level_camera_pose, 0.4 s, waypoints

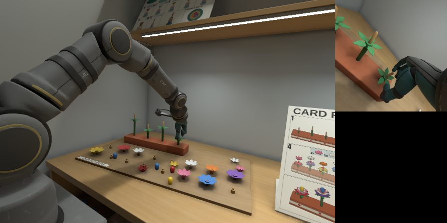R 69 239 741, 0 100 3, 44 -3 90, 25, tips 13 13 90, 13 65 92, 5 37 62. Base. Camera 314, 1 16 99, 100 -5 0
R517560435500600503544497590025t500500500i500500500m500500500 B500500500

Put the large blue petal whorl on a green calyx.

R521550422500600503544497590035t500493502i500507502
